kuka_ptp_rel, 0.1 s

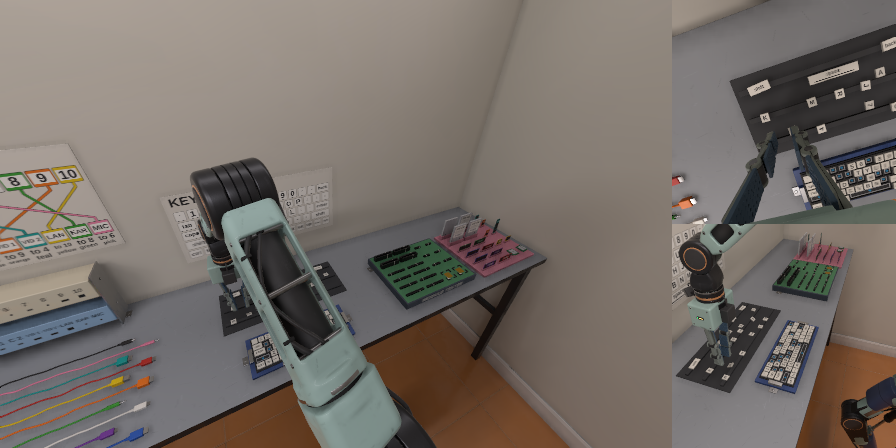R joints -4 47 -2 84 1 49 14, 597 30 67, -2 -1 -100, -21 -98 1, 25. Torso joints 361. Camera -8 85 716, 68 -47 -56, -57 -82 0

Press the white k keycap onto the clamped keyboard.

PTP_REL {A1 -0.40, A2 1.84, A3 0.02, A4 -3.21, A5 0.12, A6 1.46, A7 0.64}
